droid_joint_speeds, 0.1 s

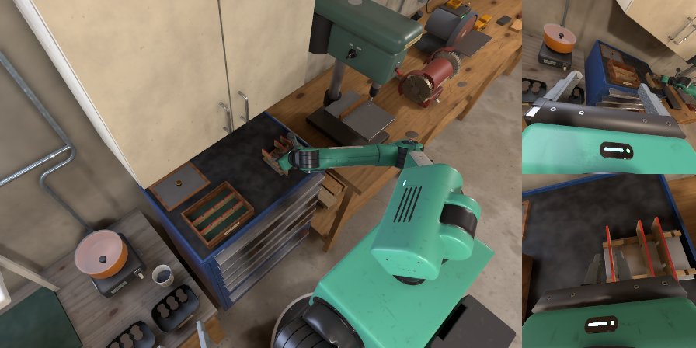R joints 42 45 -59 112 -163 69 61, 650 -222 75, 75 1 -66, 2 -100 0, 24. L joints -27 11 71 143 -82 79 -14, 302 438 248, 90 -35 -27, -24 -90 37, 110. Torso joints 803. Base. Camera 86 355 1134, 43 -37 -83, -66 -75 -1

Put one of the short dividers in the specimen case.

[0.34, 0.08, -0.50, -0.15, 0.02, -0.19, 0.30, 0.78, 0.01, 0.04, 0.01, 0.01, 0.00, 0.00, 0.05, 0.00, -0.014, 0.000, 0.000, 0.00]
